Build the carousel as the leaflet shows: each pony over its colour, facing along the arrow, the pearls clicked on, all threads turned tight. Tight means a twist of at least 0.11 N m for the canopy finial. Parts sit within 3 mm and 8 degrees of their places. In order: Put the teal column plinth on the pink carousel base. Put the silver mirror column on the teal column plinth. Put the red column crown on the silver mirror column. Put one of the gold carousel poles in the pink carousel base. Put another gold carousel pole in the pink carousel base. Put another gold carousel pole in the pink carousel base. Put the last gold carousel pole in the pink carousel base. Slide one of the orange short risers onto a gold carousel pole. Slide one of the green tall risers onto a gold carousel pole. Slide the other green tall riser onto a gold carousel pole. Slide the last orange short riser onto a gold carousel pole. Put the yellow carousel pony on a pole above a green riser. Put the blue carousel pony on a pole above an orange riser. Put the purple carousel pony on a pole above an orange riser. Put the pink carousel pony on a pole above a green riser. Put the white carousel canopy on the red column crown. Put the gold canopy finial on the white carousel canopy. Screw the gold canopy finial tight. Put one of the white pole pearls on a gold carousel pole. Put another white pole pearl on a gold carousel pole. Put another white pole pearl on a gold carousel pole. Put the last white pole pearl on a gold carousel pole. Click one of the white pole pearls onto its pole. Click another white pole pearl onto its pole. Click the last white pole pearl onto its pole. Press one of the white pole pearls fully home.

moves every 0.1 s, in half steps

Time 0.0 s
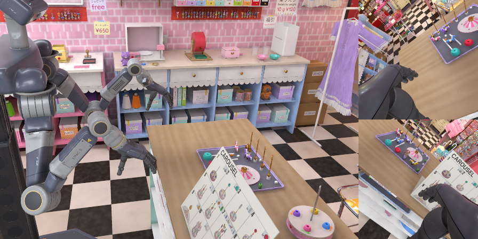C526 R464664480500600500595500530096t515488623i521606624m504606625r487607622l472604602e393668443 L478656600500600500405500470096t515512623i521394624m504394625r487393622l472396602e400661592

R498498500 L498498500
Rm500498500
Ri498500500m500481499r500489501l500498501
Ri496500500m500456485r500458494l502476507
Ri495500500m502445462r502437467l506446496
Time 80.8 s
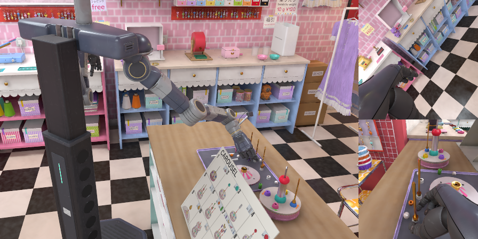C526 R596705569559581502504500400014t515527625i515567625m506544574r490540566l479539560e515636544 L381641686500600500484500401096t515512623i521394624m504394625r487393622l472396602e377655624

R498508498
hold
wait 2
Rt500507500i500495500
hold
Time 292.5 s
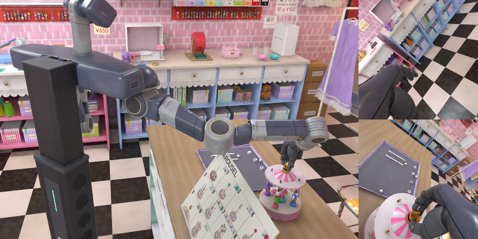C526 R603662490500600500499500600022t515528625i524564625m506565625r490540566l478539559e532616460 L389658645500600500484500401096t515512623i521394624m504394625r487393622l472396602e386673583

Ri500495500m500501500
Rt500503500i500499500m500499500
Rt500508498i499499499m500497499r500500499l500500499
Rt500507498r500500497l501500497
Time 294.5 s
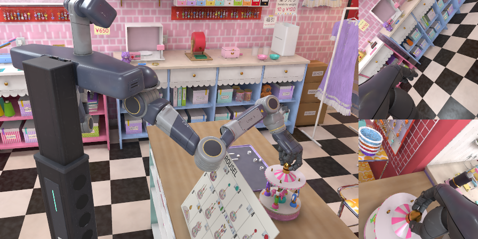C526 R603662490500600501565501424019t515529624i524562625m506564625r490542556l478541551e526633460 L389658645500600500484500401096t515512623i521394624m504394625r487393622l472396602e386673583

R496496499498602500500e558470581
R496496499500598500500t501507498i499497499m500496499r500501499
R496498501500592500500e547448572
R496498501498586500500r500501500e545412558
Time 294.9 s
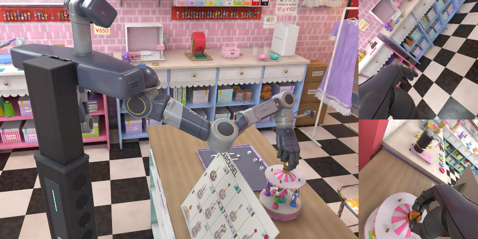C526 R603662490500600500497500400020t516529624i524563625m506564625r490543556l478541551e537625476 L389658645500600500484500401096t515512623i521394624m504394625r487393622l472396602e386673583

R496498499498584500500i499496499e535410564
R496496499500562500500t500508498i499495499m499495498
R496496499502528498500t500510498m499494498e510480527
R496496499t500508498m500495498
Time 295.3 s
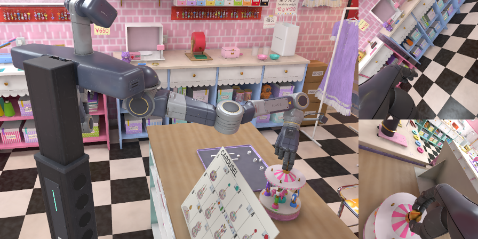C526 R603662490500600500461500408019t516529624i524563625m506564625r490543556l478541551e542613486 L390658645500600500484500401096t515512623i521394624m504394625r487393622l472396602e386673582

R496496499500498500500t500509498m500494498
Rt500506498i499496499m500496498
hold
Rt500503499i500498499m500498499
Rt500500501i501500500m501500500
Rt500499500i500502500m500502500
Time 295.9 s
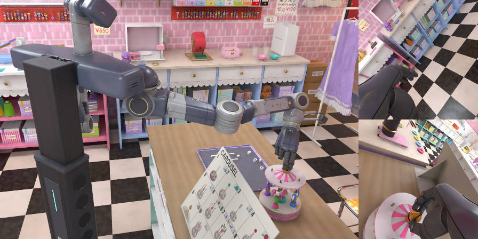C526 R603662490500600500462500407021t516528624i524563625m506564625r490543556l478541551e542612486 L389658645500600500484500401096t515512623i521394624m504394625r487393622l472396602e385673582

Rt500498500i500503500m500503500
Rt500496500i499504500m500504500
Rt500494500i500506500m500506500r500499502l500499501
Rt499496500i500505500r500497504l501497503
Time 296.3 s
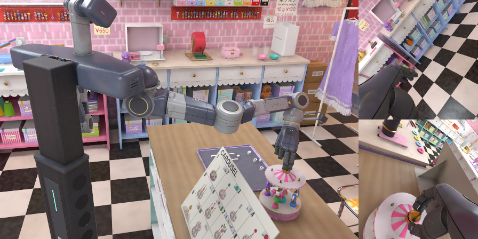C526 R603662490500600500462500407030t516524625i524568625m506569625r490542557l478541552e542612486 L389658645500600500484500401096t515512623i521394624m504394625r487393622l472396602e385673582

Rr500498506l501498505
Rr500500504
Ri500501500r500500503
R496498499500478500500r500500502l500500502
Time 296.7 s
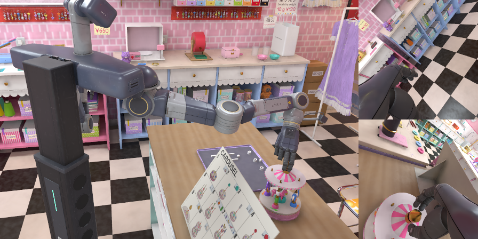C526 R603662490500600500462500407035t515522624i524571625m506572625r490541562l479539556e542612486 L389658645500600500484500401096t515512623i521394624m504394625r487393622l472396602e386673582

R498498498500444500500r500500502
R497498496500422500500r500500502l500500502e476506419
R495496497502410500500r500500502
R496498499502402500500l500500502
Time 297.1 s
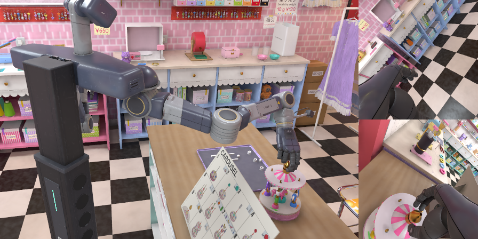C526 R603662490500600500516500401035t515522624i524572625m506572625r490541565l478539559e537614469 L389658645500600500484500401096t515512623i521394624m504394625r487393622l472396602e386673582

R496498501500398498500e453504412
R496498503500398500500e448496417
R496498503502398500500l501500500
R496498501502398500500e437506428
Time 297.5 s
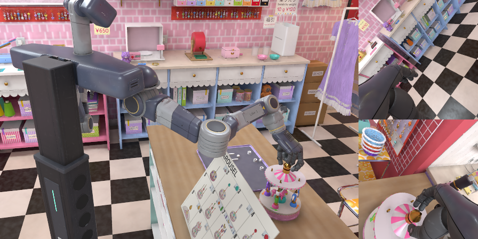C526 R603662490500600500581500442035t515522624i524572625m506572625r490541566l478539560e525615450 L389658645500600500484500401096t515512623i521394624m504394625r487393622l472396602e386673582

R496498499502400500500
R498496498502404500500e449504455
R500496500502414498500e465496471
R500496500502422498500e478528489
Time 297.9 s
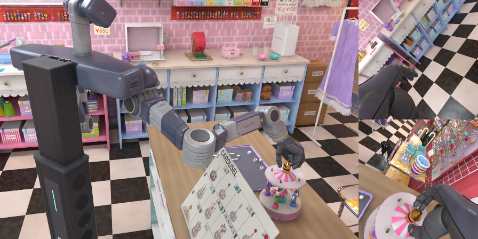C526 R603662490500600500599500510035t515522624i524572625m506572625r490541566l479539560e514615440 L389658645500600500484500401096t515512623i521394624m504394625r487393622l472396602e386673583

R500496498500424500500
R498498498500422500500
R498498500500420500500
R498500500500414500500
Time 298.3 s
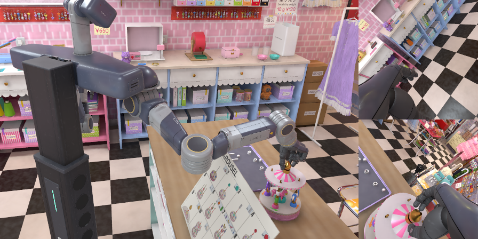C526 R603662490499600500577501564035t515522624i524572625m506572625r490541566l479539560e515622442 L389658645500600500484500401096t515512623i521394624m504394625r487393622l472396602e386673583

R498498498500408498500
R498498500502410498500
R498498500500414500500
R498498498500422500500
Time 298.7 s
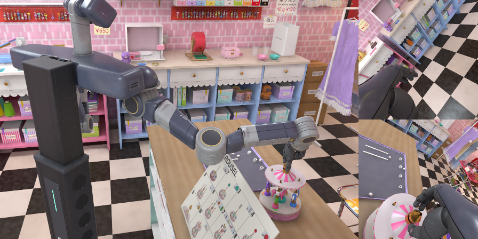C526 R603662490499600500520500598035t515522624i524572625m506572625r490541566l479539560e527620454 L389658645500600500484500401096t515512623i521394624m504394625r487393622l472396602e386673583

R496496499500452498500
R496498499500484498500
hold
hold
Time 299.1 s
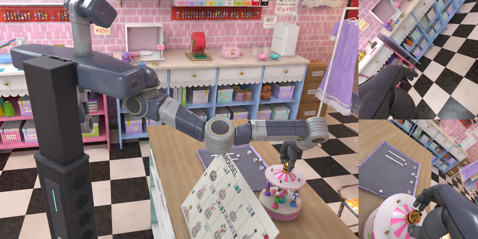C526 R603662490500600501498499600035t515522624i524572625m506572625r490541566l479539560e532617460 L389658645500600500484500401096t515512623i521394624m504394625r487393622l472396602e386673583

Rt500504500i500496500m500496500
R498498500t500505500i500495500m500495500
Rt500505500m500495500
Rt500505500i500495500m500495500
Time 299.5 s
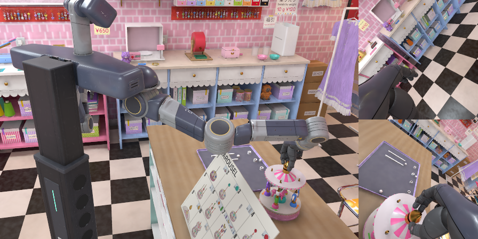C526 R603662490500600500499500600026t515526624i524567625m506567625r490541566l479539560e532616460 L389658645500600500484500401096t515512623i521394624m504394625r487393622l472396602e386673583

Rt500504500i500495500m500495500
Rt500499500i500495500m500495500
Rt500501500i500499500m500499500
Rt500506498i499498499m500499499
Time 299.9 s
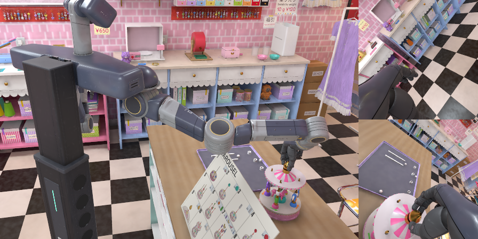C526 R603662490500600500499500600022t515527625i524564626m506563626r490541566l479539560e532616460 L389658645500600500484500401096t515512623i521394624m504394625r487393622l472396602e386673583

Rt501512497i499497499m500497498r500500497l500500498
Rt501514497i499496499m500495498l501500497
R498498500500506500500t501512497i499495498r500500497e499494494
R498498500500534500500i499494498r500500497l501501497
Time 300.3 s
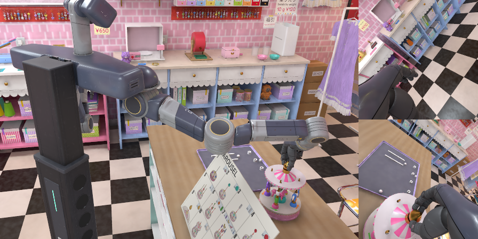C526 R603662490500600500501500600019t515529624i523564625m506563625r490540563l479539557e531616459 L389658645500600500484500401096t515512623i521394624m504394625r487393622l472396602e386673583

R496498499500566500500
R496498499500582500500r500500497l500500498
R496498499500588500500t502511497r500500497l500500498e437520440
R496498501500592500500
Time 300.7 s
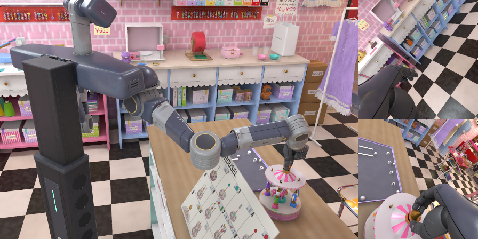C526 R603662490500600499555501583019t514530624i523564625m506563625r490540560l479539554e519622445 L389658645500600500484500401096t515512623i521394624m504394625r487393622l472396602e386673582

R496498501500592500500r500501497l500501498e459512469
R496498503500590500500e477538495
R496498503500592500500e495564523
R498498500500598500500r499501499l500501499e513574547
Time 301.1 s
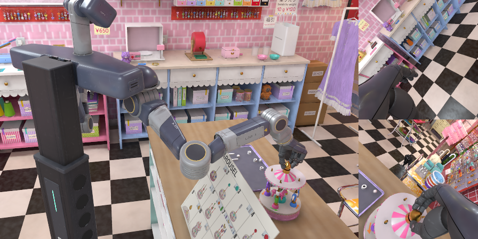C526 R603662490500600500596500529019t514530624i523564625m506563625r490541557l479540552e513630444 L389658645500600500484500401096t515512623i521394624m504394625r487393622l472396602e386673583

R498498500500602500500
R498498500498604500500
R498498500498604500500
R498498500498604502500e562480564
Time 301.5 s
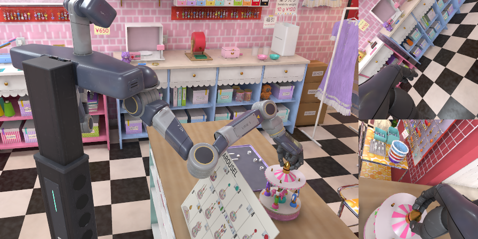C526 R603662490500600501588500453019t514530624i523564625m506563625r490542556l478541551e521635455 L389658645500600500484500401096t515512623i521394624m504394625r487393622l472396602e386673583

R498498498498604502500
R498496498498604500500e560474580
R496496501498598500500
R496498501498590502500e545464576
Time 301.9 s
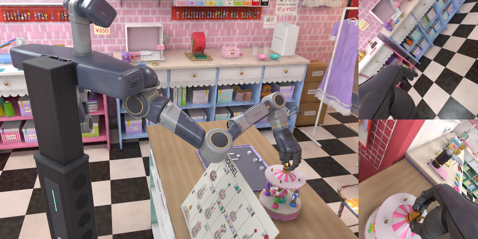C526 R603662490501600500531500405019t514529624i523563625m506563625r490542556l478541551e533630471 L389659645500600500484500401096t515512623i521394624m504394625r487393622l472396602e386673583

R496498501501586504500e545428560
R496498501500584502500e540408555
R496496499500578500500t504511497r500501499e533420564
R496496499500550500500
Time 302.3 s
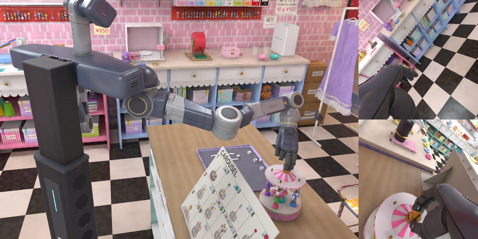C526 R603662490500600500469500405019t515529624i523564625m506563625r490542556l478541551e541614483 L389658645500600500484500401096t515512623i521394624m504394625r487393622l472396602e385673582

hold
hold
hold
R498496498500500500500
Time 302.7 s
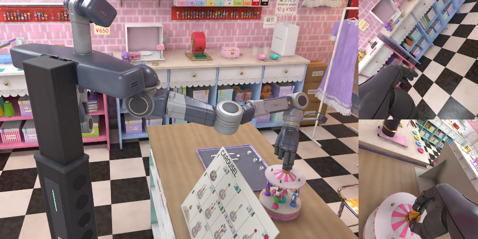C526 R603662490500600500462500407019t516529624i523564625m506563625r490543556l478541551e542613486 L389658645500600500484500401096t515512623i521394624m504394625r487393622l472396602e385673582

Rt501508498i500496499m500497499
Rt500503500i500499500m500499500
Rt500499500i500501500m500501500
Rt500498500i500502500m500502500
Rt500497500i500503500m500504500
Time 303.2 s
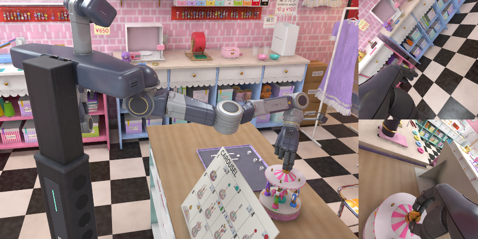C526 R603662490500600500462500407023t515527624i524566625m506565625r490543556l478541551e542613486 L389658645500600500484500401096t515512623i521394624m504394625r487393622l472396602e385673582

Rt501496500i500505500m500504500
Rt500495500i500505500m500506500r500500503l500499502
Rm500505500r500499504l501498505
Ri500502500r500498507l500499504
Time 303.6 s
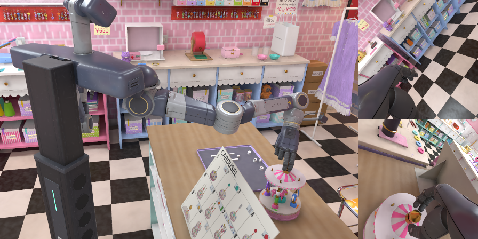C526 R603662490500600500462500407034t515522624i524571625m506571625r490542559l478540555e542613486 L389658645500600500484500401096t515512623i521394624m504394625r487393622l472396602e385673582

Rr500499504
R496498501500494500500r500501503l500500502
R496498501500466500500r500500502
R498498498500434500500r500500502e482506428
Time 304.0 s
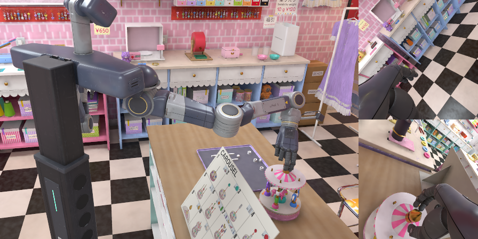C526 R603662491500600500480500402035t515521624i524571625m506572625r490541564l478540557e541614482 L389659645500600499484499401096t515512623i521394624m504394625r487393622l472396602e385673582

R495498497500416500500l501500502
R495498497500406500500r500500502
R496498499502400500500e457502409
R496498501502398500500r500499501l500500501
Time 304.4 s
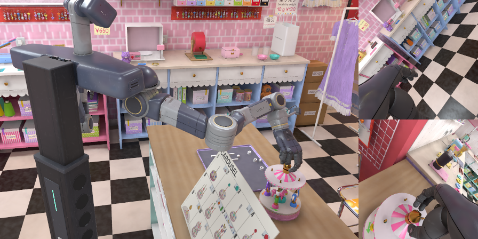C526 R603662490500600500551500414035t515521624i524571625m506572625r490541566l479540559e533615462 L389658645500600500484500401096t515512623i521394624m504394625r487393622l472396602e386673583

R496498503500398500500e444498417
R496498503500398500500
R498496500502398500500e438502432
R498496500502400500500
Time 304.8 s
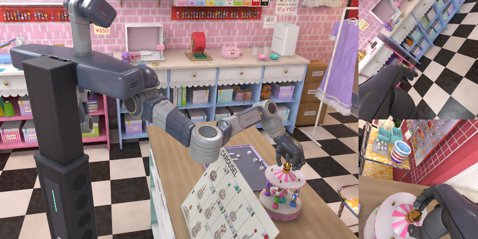C526 R603662490499600500597501475035t515521624i524571625m506572625r490540566l478540559e520615445 L389658645500600500484500401096t515512623i521394624m504394625r487393622l472396602e386673583

R498496498502408498500e454502460
R500496498502418498500
R500496498502424500500e483540496
R498498500502424500500
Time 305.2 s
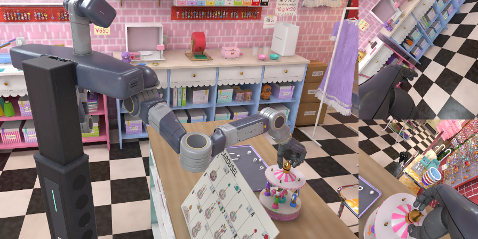C526 R603662490499600500593500536035t515521624i524571625m506572625r490540566l478540559e513619440 L389658645500600500484500401096t515512623i521394624m504394625r487393622l472396602e386673582

R498500500500420500500
R498498498500418500500
R498498498500412498500
R498498500500408498500
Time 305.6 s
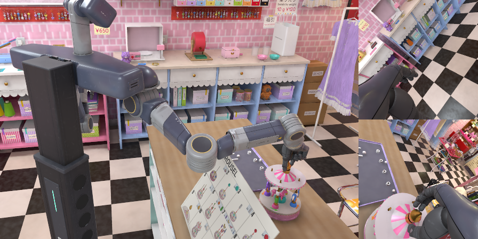C526 R603662490500600500552500585035t515521624i524571625m506572625r490540566l478540559e518623445 L389658645500600500484500401096t515512623i521394624m504394625r487393622l472396602e386673583

R498498500500410500500e563468558
R498498500500414500500
R498498498500434498500
R496498499500466498500
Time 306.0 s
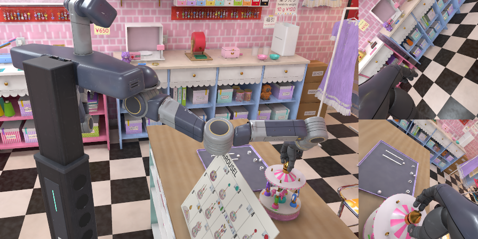C526 R603662491500600500500500600035t515521624i524572625m506572625r490540566l478540559e531616459 L390658645500600500484500401096t515512623i521394624m504394625r487393622l472396602e386673582

hold
R497498496
hold
hold
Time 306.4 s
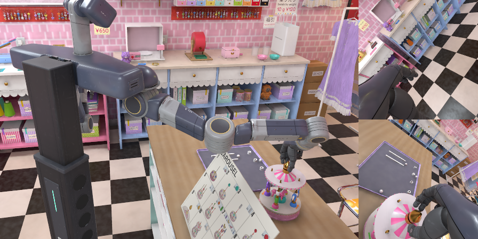C526 R603662490500600500498500600035t515521624i524572625m506572625r490540566l478540559e532616460 L389658645500600500484500401096t515512623i521394624m504394625r487393622l472396602e386673582

R498500500
hold
Rt500504500i500497500m500497500
Rt500506500i500496500m500495500
Ri500496500m500495500
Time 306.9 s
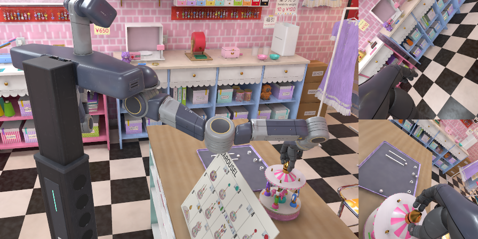C526 R603662490500600500498500600030t515525625i524569625m506569625r490540566l478540559e532616460 L389658645500600500484500401096t515512623i521394624m504394625r487393622l472396602e386673582

Rt500505500i500495500m500495500
Rt500504500i500495500m500495500
Rt499500500i500495500m500495500
Rt500499500i500495500m500499500
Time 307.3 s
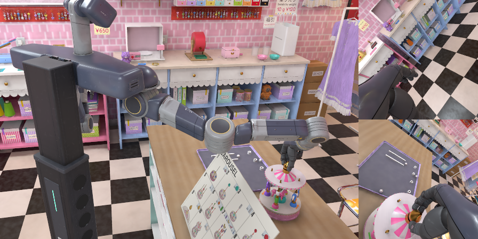C526 R603662490500600500498500600022t515528625i524564625m506564626r490540566l478540559e532616460 L389658645500600500484500401096t515512623i521394624m504394625r487393622l472396602e386673583

Rt500502499i500499500m500499499
Rt500508498i499499499m500497498r500500499
Rt501512497i499498499m500495498r500500497l501500498
R496498499500504500500t501510498m500496499
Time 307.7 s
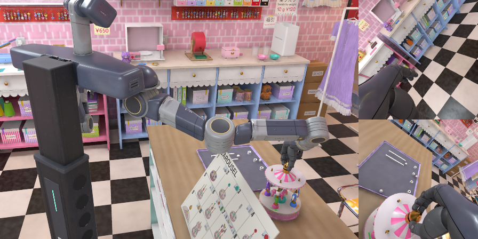C526 R603662490500600500498500600020t515528624i524563625m507564625r490540565l479540559e532616460 L389658645500600500484500401096t515512623i521394624m504394625r487393622l472396602e386673583

R498498498500532500500i500497499r500500497l501500497
R498498498500564500500r500500497
R496498499500582500500t500509498i499496499m499495498l500500498e433530429
R496498499500588500500r500500497l500500498
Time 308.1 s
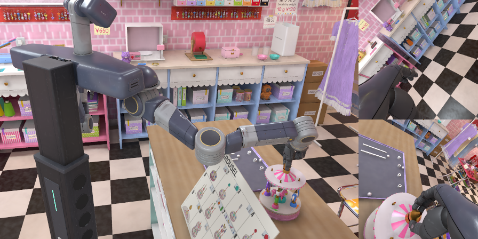C526 R603662490500600499539501592020t516529624i524563625m507564625r490540561l479540556e522621449 L389658645500600500484500401096t515512623i521394624m504394625r487393622l472396602e386673583

R496498499500592500500t500510498i499495499m499494498l500500498
R496498501500592498500t501511497i499494498r500501497l500501498
R496498501500590498500m500493498l500501498e475532492
R498498500502592500500r500501498l500501498e495566523
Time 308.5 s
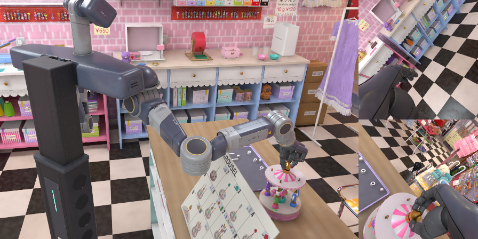C526 R603662490500600499588500547019t515530624i523563625m506564626r490541558l478541553e513625442 L389658645500600500484500401096t515512623i521394624m504394625r487393622l472396602e386673582

R498498500502596500500r500501498l500501498e513576547
R498498498500600500500e528552553
R498498498500604502500
R498498498500606502500t500511497r499502499
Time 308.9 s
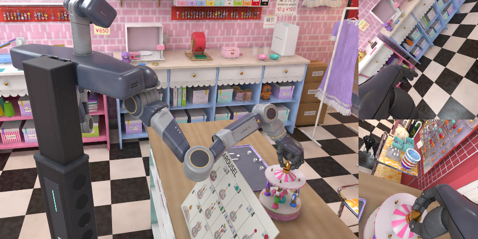C526 R603662490500600501596500474019t515529624i523563625m506564626r490542556l478542551e518636452 L389658645500600500484500401096t515512623i521394624m504394625r487393622l472396602e386673583

R496498499498604502500e561476560
R496498499498604502500e564466566
R498498498498604500500
R496496499498604500500
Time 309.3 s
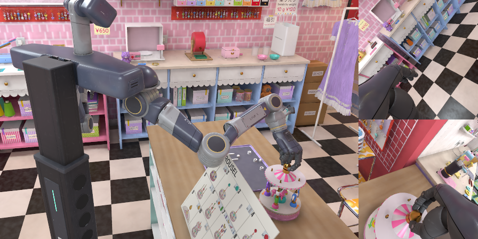C526 R603662490500600500549500413019t515529624i523562625m506563626r490543556l478542551e530632466 L389658645500600500484500401096t515512623i521394624m504394625r487393622l472396602e386673582

R496498501500602502500e553456585
R496500501500596502500e548416564
R494498501498590500500e541402563
R496496499500570498500e527434559
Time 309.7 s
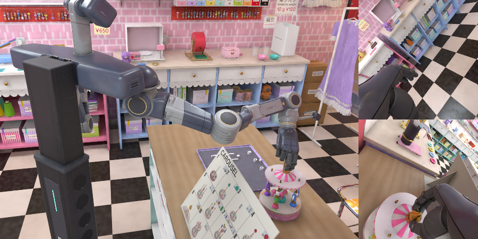C526 R603662490499600500477499403019t515529624i523563625m506563626r490543556l478542551e540616482 L389658645500600500484500401096t515512623i521394624m504394625r487393622l472396602e386673582

R496496499502536498500
hold
hold
Rt500509498i500496499m500495498
